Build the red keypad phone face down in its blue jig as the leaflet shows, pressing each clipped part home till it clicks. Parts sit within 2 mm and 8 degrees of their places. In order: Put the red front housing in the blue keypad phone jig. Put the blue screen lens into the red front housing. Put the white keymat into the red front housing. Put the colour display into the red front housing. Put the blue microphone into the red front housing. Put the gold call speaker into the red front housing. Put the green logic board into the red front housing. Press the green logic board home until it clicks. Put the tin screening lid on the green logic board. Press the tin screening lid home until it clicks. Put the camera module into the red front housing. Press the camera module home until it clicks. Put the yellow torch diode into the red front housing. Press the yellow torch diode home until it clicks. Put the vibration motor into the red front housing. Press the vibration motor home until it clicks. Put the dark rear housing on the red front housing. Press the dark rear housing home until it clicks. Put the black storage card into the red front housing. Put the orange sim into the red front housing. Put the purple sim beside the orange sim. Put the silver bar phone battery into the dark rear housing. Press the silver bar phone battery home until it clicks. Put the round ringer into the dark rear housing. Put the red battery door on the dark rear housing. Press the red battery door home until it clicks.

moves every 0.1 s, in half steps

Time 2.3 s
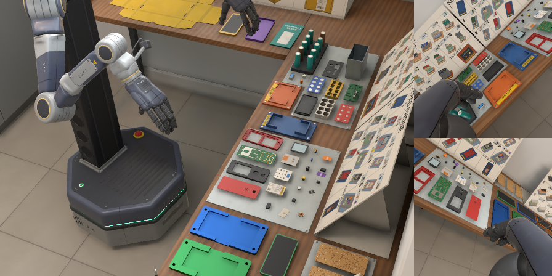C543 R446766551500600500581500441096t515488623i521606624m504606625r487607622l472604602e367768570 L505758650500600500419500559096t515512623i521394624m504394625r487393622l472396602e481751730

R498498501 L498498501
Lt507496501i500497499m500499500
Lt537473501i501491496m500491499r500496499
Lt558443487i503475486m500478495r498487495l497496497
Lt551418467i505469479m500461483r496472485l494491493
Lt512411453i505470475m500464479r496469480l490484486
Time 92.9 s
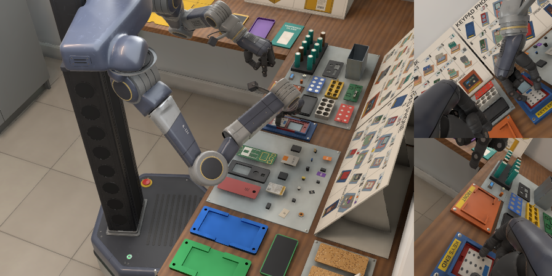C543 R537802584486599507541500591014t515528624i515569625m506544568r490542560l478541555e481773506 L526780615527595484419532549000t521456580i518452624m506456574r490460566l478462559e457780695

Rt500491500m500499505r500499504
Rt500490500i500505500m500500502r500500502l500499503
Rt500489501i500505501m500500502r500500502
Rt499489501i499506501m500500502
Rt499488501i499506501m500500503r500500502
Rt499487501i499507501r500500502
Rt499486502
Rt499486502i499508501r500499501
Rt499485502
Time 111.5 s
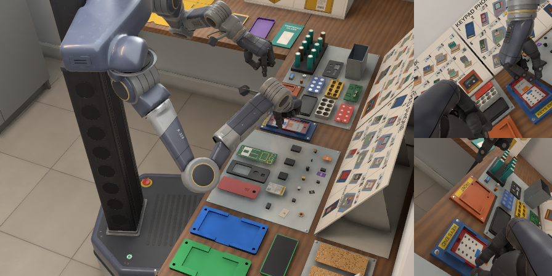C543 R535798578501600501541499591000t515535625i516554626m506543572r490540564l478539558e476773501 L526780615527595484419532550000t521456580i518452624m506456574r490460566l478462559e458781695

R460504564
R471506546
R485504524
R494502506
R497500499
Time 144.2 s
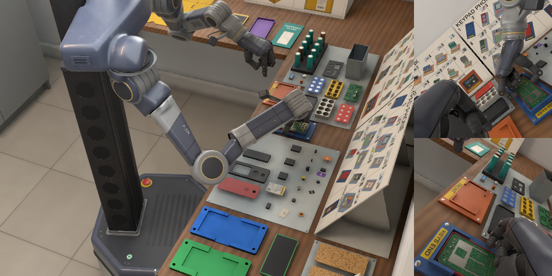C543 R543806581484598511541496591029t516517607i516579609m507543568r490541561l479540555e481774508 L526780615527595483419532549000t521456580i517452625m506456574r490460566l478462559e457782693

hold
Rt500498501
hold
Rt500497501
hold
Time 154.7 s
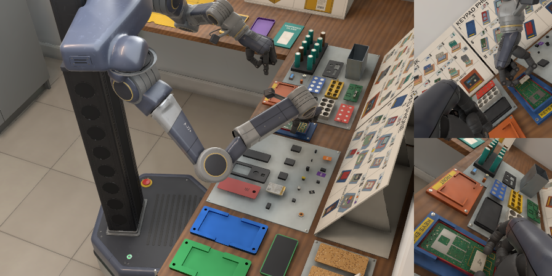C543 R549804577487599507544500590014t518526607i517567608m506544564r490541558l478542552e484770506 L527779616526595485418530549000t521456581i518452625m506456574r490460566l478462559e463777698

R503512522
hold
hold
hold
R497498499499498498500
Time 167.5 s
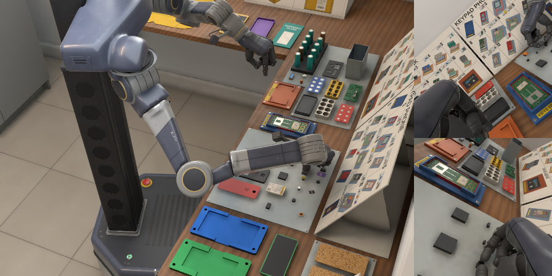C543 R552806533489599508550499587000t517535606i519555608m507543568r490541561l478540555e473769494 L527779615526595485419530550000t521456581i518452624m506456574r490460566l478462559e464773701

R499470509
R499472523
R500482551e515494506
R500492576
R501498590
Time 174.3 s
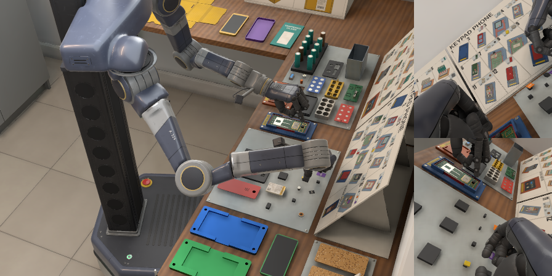C543 R551800522488599507544499590004t517533606i518561608m506543574r490540566l479539559e474764491 L552798578555578469433563539000t521456581i518452624m506456574r490460566l478462559e462795667

L499520498
L499514498
hold
hold
hold
L499502503
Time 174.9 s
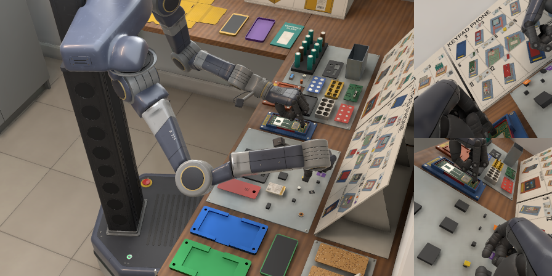C543 R551800522488599507544499590004t517533606i518561608m506543574r490540566l479539559e474764490 L553801578555578468433563539000t521456581i518452624m506456574r490460566l478462559e461795666

L499506503
L496510501
L496510501
L499510503
L501512502500500500500
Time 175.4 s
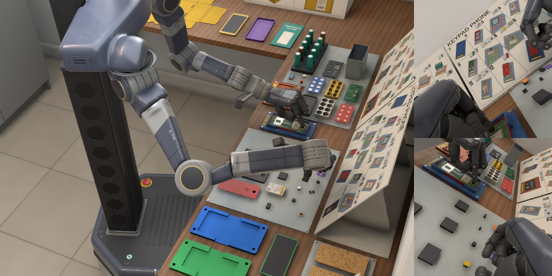C543 R551800522488599507544499590004t517533606i518561608m506543574r490540566l479539559e474764491 L552802578555577468433564539000t521456581i517450625m506456574r490460566l478462559e459796665

L500514500i500502499
L500514500i500503499
L501514502
L501516502i500505499
Li500504499
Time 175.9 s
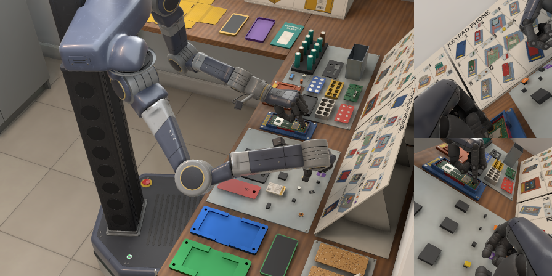C543 R551800522488599507544499590004t517533606i518561608m506543574r490540566l479539559e474764491 L552803578556576467434564538000t521456581i517449626m506456574r490460566l478462559e458796664

Li501506498
Li501507498
hold
hold
Li501508497
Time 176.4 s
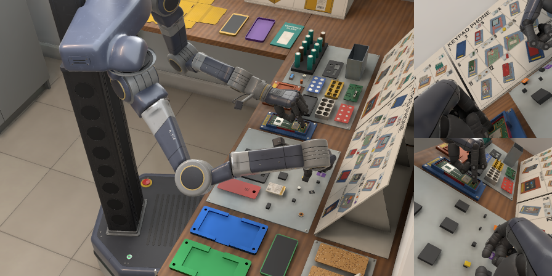C543 R551800522488599507544499590004t517533606i518561608m506543574r490540566l479539559e474764491 L552803578556576467434565538000t521456581i517450625m506456574r490460566l478462559e458796664

hold
hold
Li501506498
hold
hold
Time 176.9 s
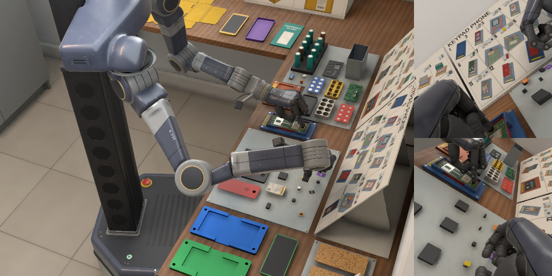C543 R551800522488599507544499590004t517533606i518561608m506543574r490540566l479539559e474764491 L552802578556576467434565538000t521456581i517451625m506456574r490460566l478462559e458796664

Li501506498
hold
Li501507497
Li501508497
hold
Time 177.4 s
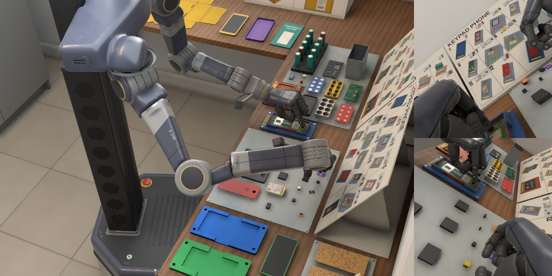C543 R551800522488599507544499590004t517533606i518561608m506543574r490540566l479539559e474764491 L552802578556576467434565538000t521456581i517450625m506456574r490460566l478462559e458796664

R498502501 L501514502i501508497
R493512504 L497496505i501509497
R486522509 L494476513
R486522509 L479460537505500509500i501509497
R488518508 L461452560510500516500i500501500
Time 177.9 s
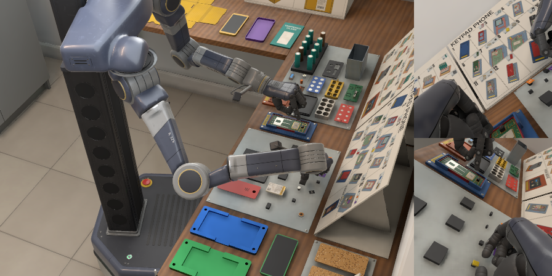C543 R549805523488599507544499590004t517533606i518561608m506543574r490540566l479539559e472767491 L549797583552580470431560540000t521456580i518457623m506456574r490460566l478462559e460795669

R491516505 L448454572511502520500i500499501e525458587
R495514504 L443456576513502521500i499496502e524450589
R498508501 L442456579513502521500
L444456578513502521500
L447456575513502521500
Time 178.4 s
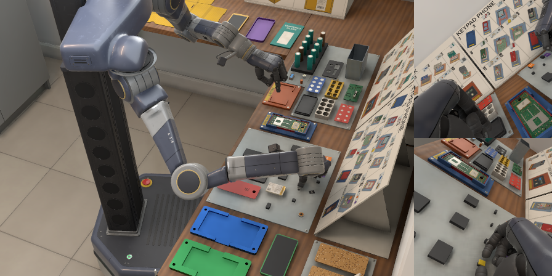C543 R548807524488599507544499590004t517533606i518561608m506543574r490540566l479539559e471769492 L534785604536591479422542546000t521456581i517453624m506456574r490460566l478462559e463782691

L449460568511502520500
L459468554510502516500
L470478537508502510500
L484488520504502507500
hold
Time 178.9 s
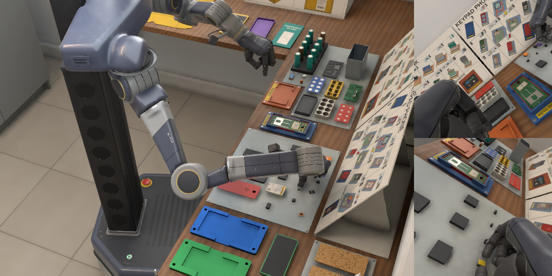C543 R548807524488599507544499590004t517533606i518561608m506543574r490540566l479539559e471769492 L526779615526595484419530550000t521456581i517453624m506456574r490460566l478462559e463772702

hold
hold
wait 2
Rt500505500i500495500
hold
Ri501495500
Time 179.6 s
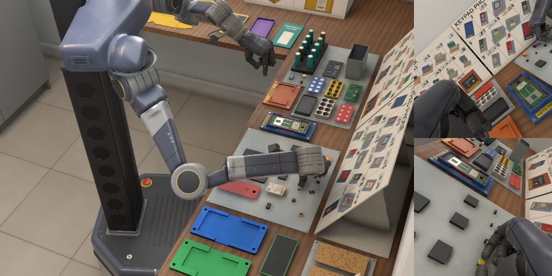C543 R548807524488599507544499590000t517536606i518558608m506543574r490540566l479539559e471769492 L526779615526595484419530550000t521456581i517453624m506456574r490460566l478462559e463772702

Ri501495500
Ri501495500
Rt500499500i500497500
Rt500500499i500498498m500500499r500500499
Rm500500497r500500498l500500498
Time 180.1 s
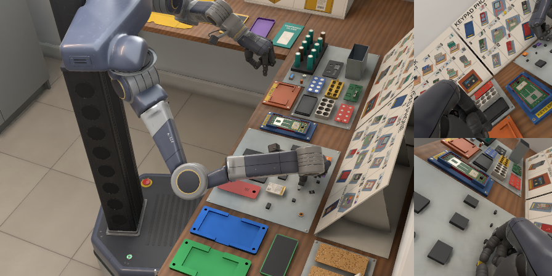C543 R548807524488599507544499590000t517536606i519554609m506543574r490540566l479539559e471769492 L526779615526595484419530550000t521456581i517453624m506456574r490460566l478462559e463772702

Rt500503498i500497498r500500497
Rm500500497r500500497l501500497
Rm500500497l501501498
Rt501503499r500501498
Rm500500498l500501499
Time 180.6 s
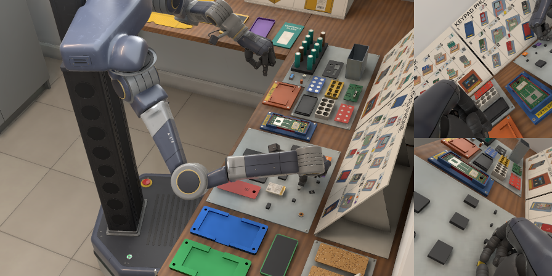C543 R548807524488599507544499590000t517536606i519554608m506543570r490540562l479540556e471769492 L526779615526595484419530550000t521456581i517453624m506456574r490460566l478462559e463772702

R498494501
R499484503
R501474508500502500500
R501468523
R504474549500502500500e514494504
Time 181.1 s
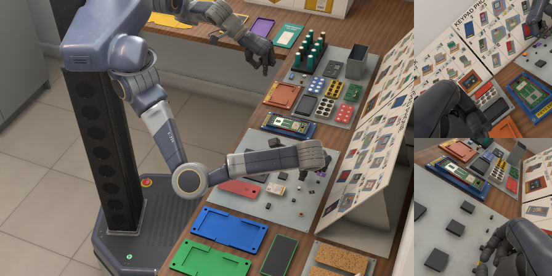C543 R549803526488599507545499589000t518536606i519554608m506543569r490541561l479540555e472768492 L526779615526595484419530550000t521456581i517453624m506456574r490460566l478462559e463772702

R508486580500504500500e520500514
R513496601e525508525
R514502609500504500500e530508532
R512502610502506499500e531506534
R512500610502506499500e534502537
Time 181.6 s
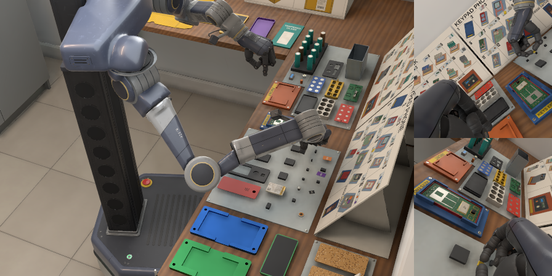C543 R552801552488599507548499588000t518536606i519554608m506543569r490541561l479540555e479769498 L526779615526595484419530550000t521456581i517453624m506456574r490460566l478462559e463772702

R511502608500506500500e537500540
R512500606499504498500e539498542
R511504589501504497500e532498540
R508510567e522500533
R503510541
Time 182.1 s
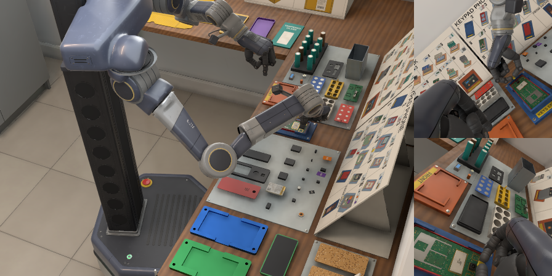C543 R556803578488599508551499586000t518536606i519554608m506543569r490541561l479540555e488768509 L526779615526595484419530550000t521456581i517453624m506456574r490460566l478462559e463772702

hold
R498500501
hold
hold
hold
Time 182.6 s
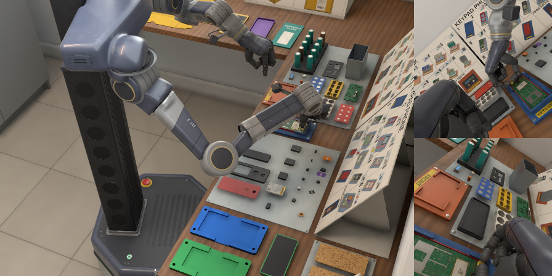C543 R556803580489599508552499586000t518536606i519554608m506543569r490541561l479540555e488768510 L526779615526595484419530550000t521456581i517453624m506456574r490460566l478462559e463772702

R498500501498490501500
R499504503497480499500
R501506502499482498500
R500506500500488500500
R498502501
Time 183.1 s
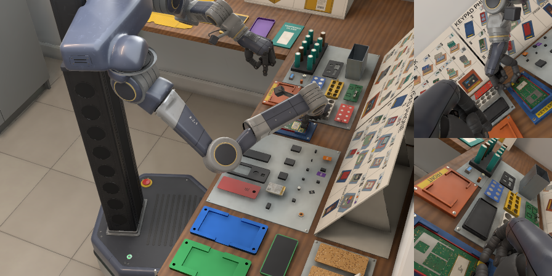C543 R556805580488599506540500592000t518536606i519554608m506543569r490541561l479540555e490767511 L526779615526595484419530550000t521456581i517453624m506456574r490460566l478462559e463772702

R498500501
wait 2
Rt500501499i500499499
Rt499500500i500499500
Rt500498500i500502500
Rt500497500i499503500
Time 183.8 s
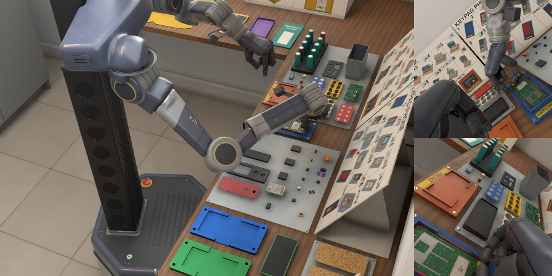C543 R556805581488599506540500592000t517535606i519554608m506543569r490541561l479540555e490767512 L526779615526595484419530550000t521456581i517453624m506456574r490460566l478462559e463772702

Rt500495500i499506500
Rt500498500i499506500m500500502r500500502l500500502
Rm500499503l500499503
Rt500501500m500499503r500499503
Rm500500502r500500502l500499502
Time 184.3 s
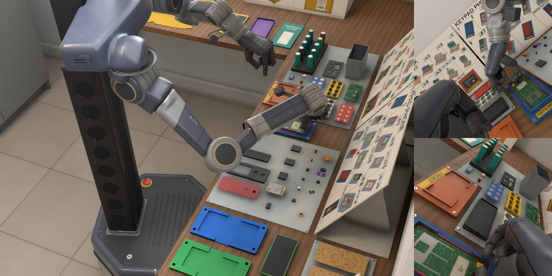C543 R556805581488599506540500592004t517533606i518561608m506542572r490540564l478539558e490767512 L526779615526595484419530550000t521456581i517453624m506456574r490460566l478462559e463772702

Rm500500502r500500502
Rr500500502
Rm500501502l501500501
hold
R497494499
R499482498
R504474494
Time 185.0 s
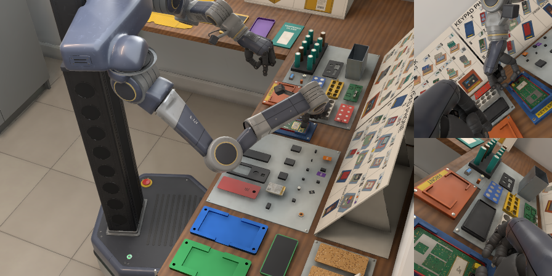C543 R556803580488599506540500591005t517533606i518561608m506543574r490540566l479539560e491766511 L526779615526595484419530550000t521456581i517453624m506456574r490460566l478462559e463772702

R511472488
R517474482
R521476480
R516482484
hold
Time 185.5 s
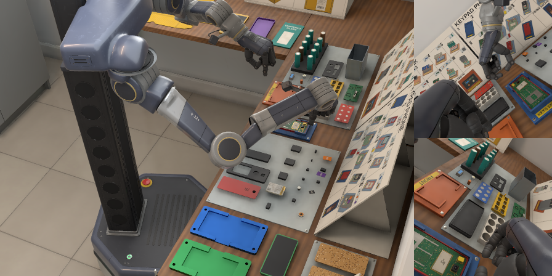C543 R561797576488599506540500592005t517533606i518561608m506543574r490540566l479539560e494762511 L526779615526595484419530550000t521456581i517453624m506456574r490460566l478462559e463772702

hold
hold
R495500480t500499500i500501500
R491502461498500501500
R485502436498502501500e478502465
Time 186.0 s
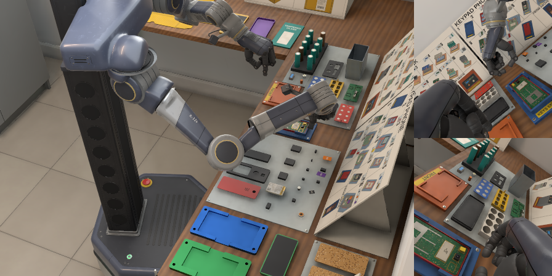C543 R560797571488599505540501591006t517532606i518562608m506544574r490540566l479539560e492763509 L526779615526595484419530550000t521456581i517453624m506456574r490460566l478462559e463772702

R479504419496504501500e468504456
R476504405496504501500e464508455
R476504398497504503500e461506458
R477504396497504503500e461504460
R477504396497504503500e463502464 L499500498499500498500
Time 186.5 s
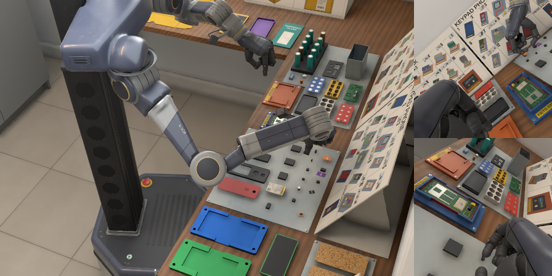C543 R554799544486599503544504590006t517532606i518562608m506544574r490540566l479539560e482764497 L526779615526595484419530550000t521456581i517453624m506456574r490460566l478462559e463772702

R475506396497504503500e463500466 L509504489499498496500
R476504398496504501500e466496469 L521510476496496493500
R478504404496504501500e472494474 L534518457494496487500
R481504412497504503500e477490476 L545524445492494484500
R483504430 L550528437490494482500
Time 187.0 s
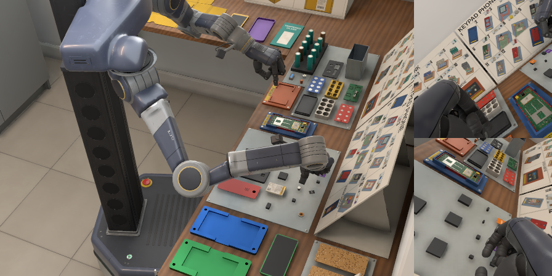C543 R548800517484599501548507588006t517532606i518562608m506544574r490540566l479539560e472764489 L536784604536591481420541545000t521456581i517453624m506456574r490460566l478462559e466779693

R488502451498502501500 L555530433489494480500
R494498477 L557532430489492479500
R498498494498500501500 L555532431489492479500
L548530437489494480500e494534432
L543528447490494482500e495524442
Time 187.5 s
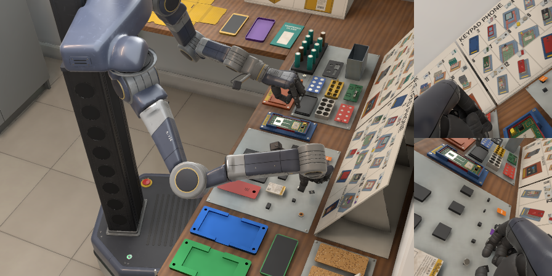C543 R547801513484599500548508587006t517532606i518562608m506544574r490540566l479539560e471763487 L551792586552582475427558536000t521456581i517453624m506456574r490460566l478462559e467791674

L530526463494496487500
L518528477497498492500
L509530489
L503530495
L500518500497500499500
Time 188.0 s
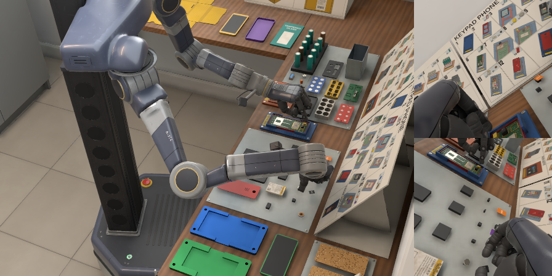C543 R547801513484599500548508587006t517532606i518562608m506544574r490540566l479539560e471763487 L555800581556579474429562533000t521456581i517453624m506456574r490460566l478462559e464794666

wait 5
L499498503
hold
hold
hold
L497486503
L496476506499500498500
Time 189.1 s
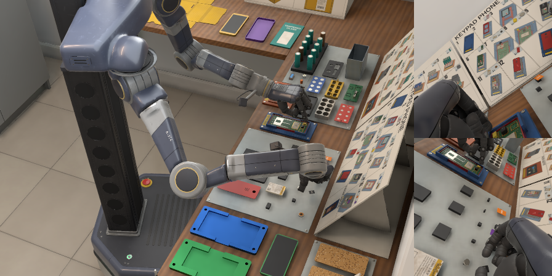C543 R547801513484599500548508587006t517532606i518562608m506544574r490540566l479539560e471763487 L555799581556578474429562533000t521456581i517453624m506456574r490460566l478462559e464795666

hold
L498504501499502498500
L499516498
L499522498
hold
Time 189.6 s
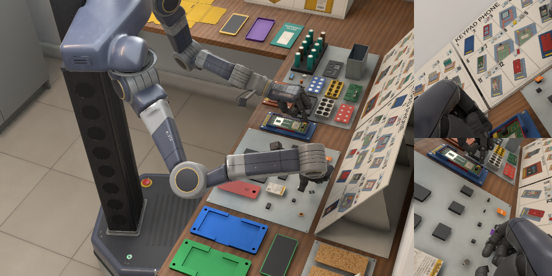C543 R547801513484599500548508587006t517532606i518562608m506544574r490540566l479539560e471763487 L555800581557578473430563534000t521456581i517453624m506456574r490460566l478462559e462795666

L498504501
hold
L499500503
hold
L499504503
L499506503
L496504501498498501500
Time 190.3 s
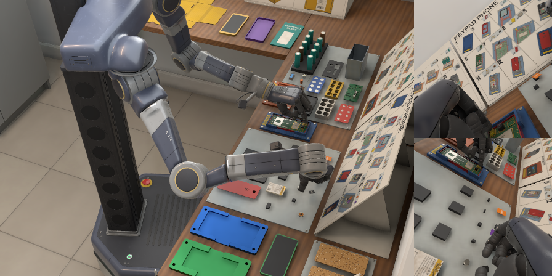C543 R547801513484599500548508587006t517532606i518562608m506544574r490540566l479539560e471763487 L555802581557577473430563534000t521456581i517453624m506456574r490460566l478462559e461795665

L496502501
L499500503500500500500i500501500
hold
hold
Li500499500
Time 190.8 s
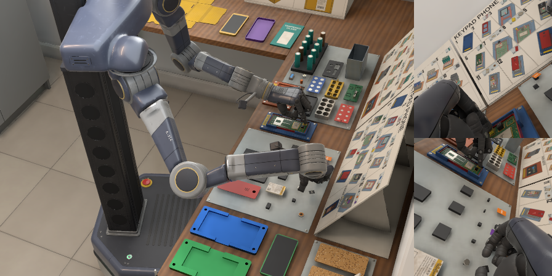C543 R547801513484599500548508587006t517532606i518562608m506544574r490540566l479539560e471763487 L555802581557578473430563533000t521456581i517453624m506456574r490460566l478462559e461796665

hold
hold
hold
L498502501
Li499497501
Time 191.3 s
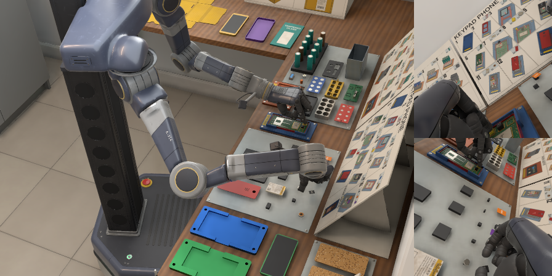C543 R547801513484599500548508587006t517532606i518562608m506544574r490540566l479539560e471763487 L555802581557578473430563533000t521456581i518454624m506456574r490460566l478462559e461796665

hold
Li499497501
L499500503
hold
hold
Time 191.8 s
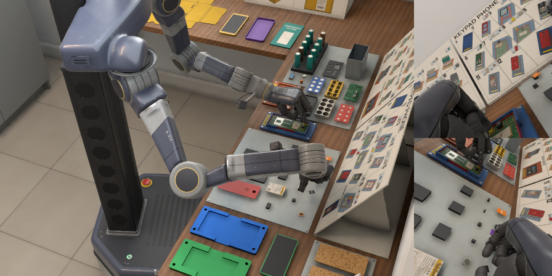C543 R547801513484599500548508587006t517532606i518562608m506544574r490540566l479539560e471763487 L555802581557578473430563533000t521456581i517451625m506456574r490460566l478462559e460796665

hold
Li500501500
L499502503
hold
Li500501500
L498500501
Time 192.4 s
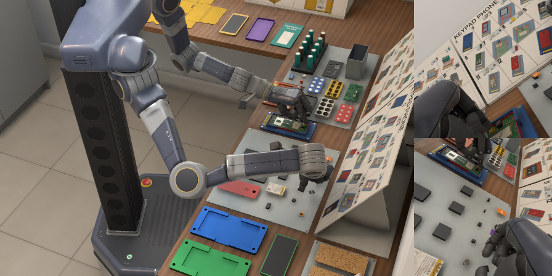C543 R547801513484599500548508587006t517532606i518562608m506544574r490540566l479539560e471763487 L555802581557578473430563533000t521456581i517451625m506456574r490460566l478462559e460796665

Li500502499
hold
L499500503500502500500
L499500503500510500500
L499502503500518500500
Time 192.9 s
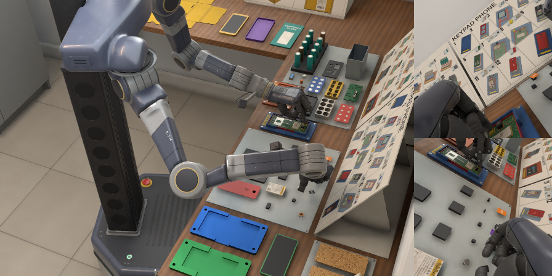C543 R547801513484599500548508587006t517532606i518562608m506544574r490540566l479539560e471763487 L555802581556577470432563536000t521456581i517453624m506456574r490460566l478462559e461795667

L497502505500522500500
L498502507500522500500
hold
L499502503500504500500
hold
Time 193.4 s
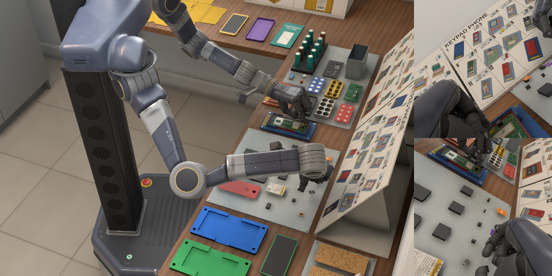C543 R547801513484599500548508587006t517532606i518562608m506544574r490540566l479539560e471763487 L555802581552577464437564544000t521456581i517453624m506456574r490460566l478462559e468790676

hold
Li500499500
L497492503
L492474509e520484521
L482458523501500504500e525472538
L467454541506498511500i500499500e520460554
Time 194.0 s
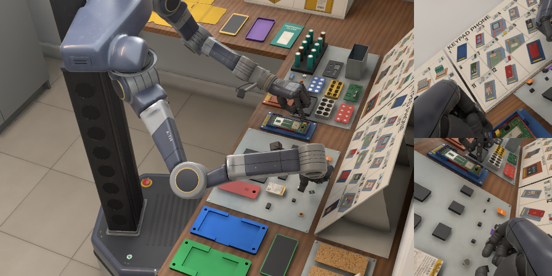C543 R547801513484599500548508587006t517532606i518562608m506544574r490540566l479539560e471763487 L553798584551578464436562545000t521456581i518454624m506456574r490460566l478462559e471787681

L452458557510496516500
L442460566513496519500
L439460569513498519500i500499500
L438460572513498521500
L439462569513496521500
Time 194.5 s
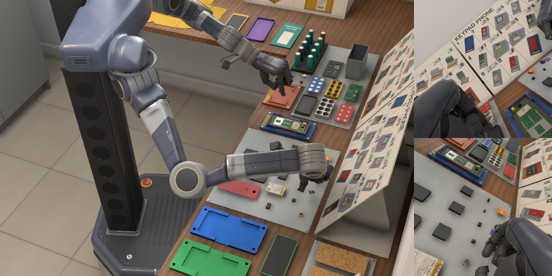C543 R547801513484599500548508587006t517532606i518562608m506544574r490540566l479539560e471763487 L538787601539589474425546548000t521456580i518455624m506456574r490460566l478462559e470772699

L442464566513496519500i500499500e494430557
L451470555511498515500
L464476542508498512500
L477484525505500509500
L489494510i499500500
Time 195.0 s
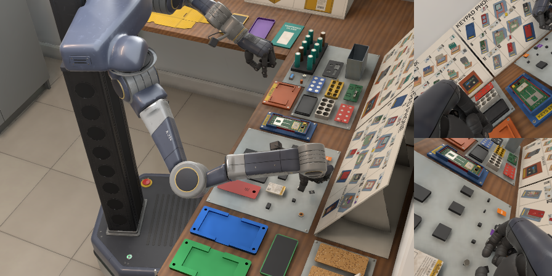C543 R547801513484599500548508587006t517532606i518562608m506544574r490540566l479539560e471763487 L526780615527595483419532550000t521456580i518455624m506456574r490460566l478462559e467758710

hold
Li500498501
Li500498501
Li500498501
L500500500
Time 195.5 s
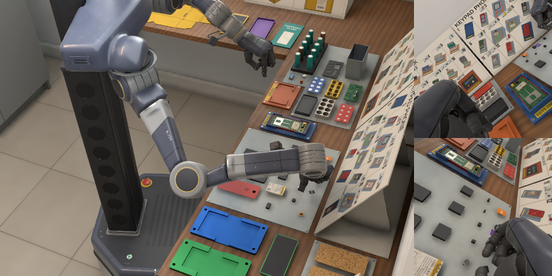C543 R547801513484599500548508587006t517532606i518562608m506544574r490540566l479539560e471763487 L526780615527595483419532550000t521456581i518453624m506456574r490460566l478462559e467758710

L509504489499498496500
L521510474495498491500
L535518459492498488500
L545524447490498484500
L551528438490500482500
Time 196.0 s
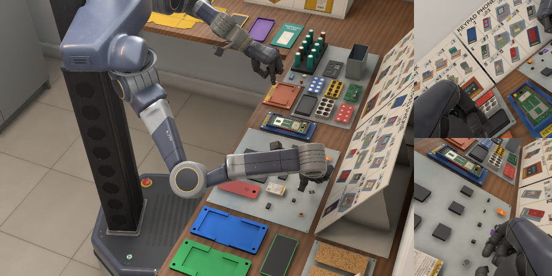C543 R547801513484599500548508587006t517532606i518562608m506544574r490540566l479539560e471763487 L534784606535591479422541547000t521456581i518452624m506456574r490460566l478462559e471768702

L555530433489498480500
L557530432489498479500e510562429
L557530432489498479500e503556429
L551528438489498480500e495552430
L542528448490498482500e486546435
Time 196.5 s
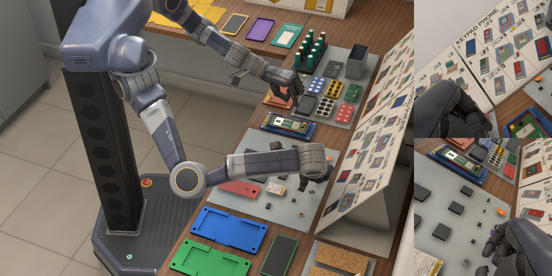C543 R547801513484599500548508587006t517532606i518562608m506544574r490540566l479539560e471763487 L550792588550582471430558541000t521456581i518452624m506456574r490460566l478462559e474784684

L530528463492500488500
L518528477496500493500
L509528490
L503528495
L499518498
